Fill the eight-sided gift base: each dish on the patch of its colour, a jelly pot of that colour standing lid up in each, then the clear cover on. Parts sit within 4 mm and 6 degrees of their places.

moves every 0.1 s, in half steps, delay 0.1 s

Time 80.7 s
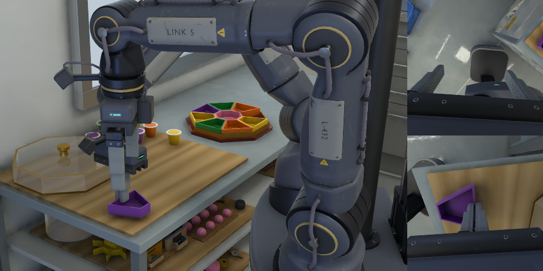C523 R459666557500600500419500558002e510558591 L472612480501600500506500600110e543545449

R559462588500544500500
R569484604500552500500
R573496609500554500500
R573498609501554498500
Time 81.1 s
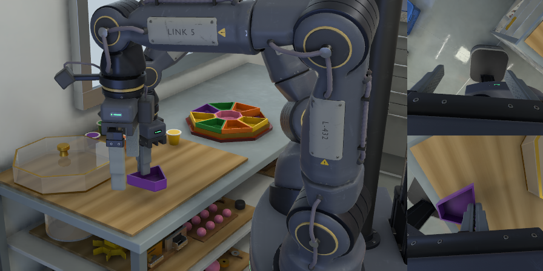C523 R471658576500600500441500581002e528551599 L472612480501600500506500600110e543545449

R575500610501554498500
R571500608500554500500
R570498606500554500500
R573498609501554498500
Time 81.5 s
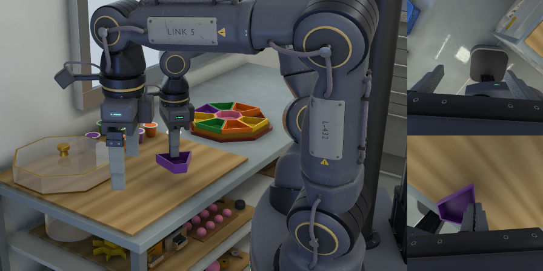C523 R486658599499600499478500598002e545547604 L472612480501600500506500600110e543545449

R574498607501554498500
R573498609501554498500
R572500610501554498500
R572500610503554500500
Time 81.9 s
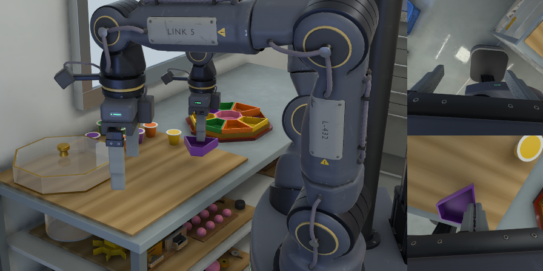C523 R502658623500600499520501598002e556546605 L472612480501600500506500600110e543545449

R573498609503554500500
R571498608500554500500
R573500609500554500500
R571500608501554498500
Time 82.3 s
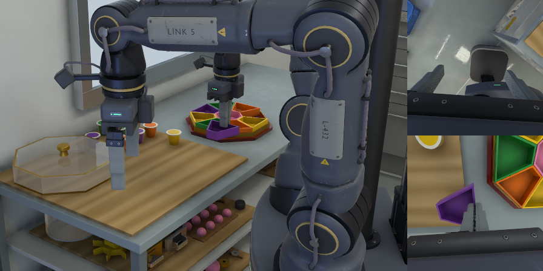C523 R517658647500600499558501582002e557547606 L472612480501600500506500600110e543545449

R573498609501554498500
R573498609502554501500
R573500606502554501500
R567500599501550498500
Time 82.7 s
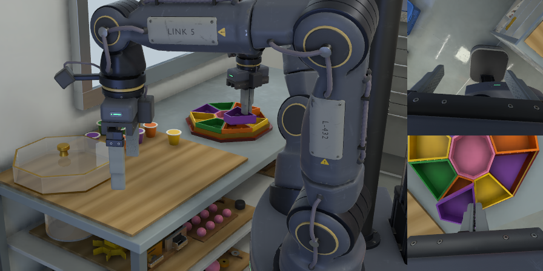C523 R533658672500600499586501551002e549550613 L472612480501600500506500600110e543545449

R555502583501542498500
R541504559502530501500
R524510531502518501500
R511514511
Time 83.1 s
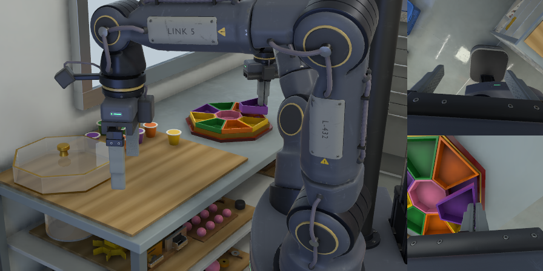C523 R545659690500600500597500522002e542558624 L472612481501600500506500600110e543545449

R503510502
hold
hold
hold
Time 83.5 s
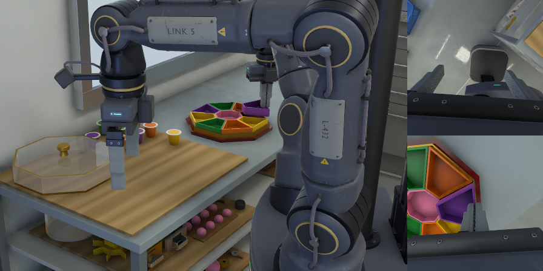C523 R546661692500600500598500519002e542560626 L472612480501600500506500600110e543545449

hold
hold
R501498496
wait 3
R501500498
R502504497500502500500
